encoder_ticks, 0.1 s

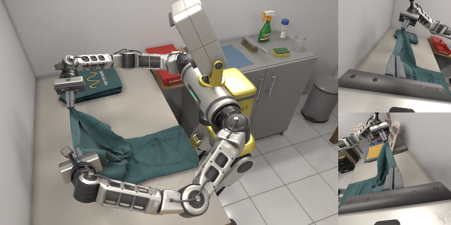R joints 79 40 -58 66 -48 72 -62, 578 -129 1062, 13 93 -34, 99 -14 0, 2. L joints 78 39 -57 66 -49 71 -61, 578 118 1062, 12 -93 -34, -99 -13 0, 2. Torso joints 330. Base. Camera 474 741 1748, -24 -69 -68, -94 34 -1
2947,2505,1384,2796,1507,2862,1344,2,2939,2486,1402,2799,1486,2860,1356,2,330,0,0,2048

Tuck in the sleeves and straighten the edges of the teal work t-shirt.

2943,2515,1364,2821,1461,2781,1390,0,2938,2492,1380,2820,1437,2782,1408,0,330,0,0,2048
